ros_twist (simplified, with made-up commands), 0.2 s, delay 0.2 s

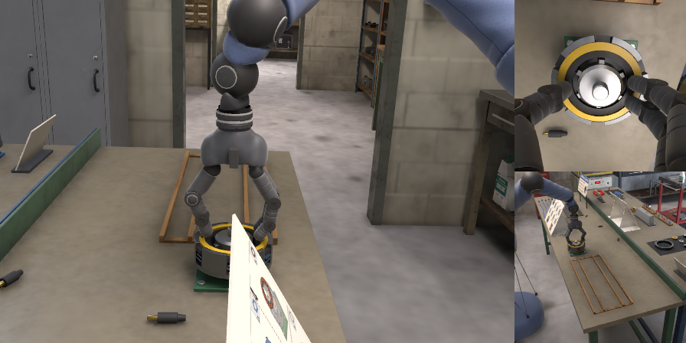R 621 -320 94, -2 0 -100, -100 -1 2, 71, tips 0 -49 177, 15 45 178, -15 45 178. Base. Camera 611 562 489, -3 -95 -32, -100 2 4

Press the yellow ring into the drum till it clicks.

twist: {linear: {x: 0.000, y: 0.000, z: 0.000}, angular: {x: 0.00, y: 0.00, z: 0.00}}
gripper: {position: 0.082}
thumb: {thumb_x: 0.000, thumb_y: 0.000, thumb_z: 0.000}
index: {index_x: 0.000, index_y: 0.000, index_z: 0.000}
middle: {middle_x: 0.000, middle_y: 0.000, middle_z: 0.000}
cmd_vel: {linear: {x: 0.000, y: 0.000}, angular: {z: 0.00}}
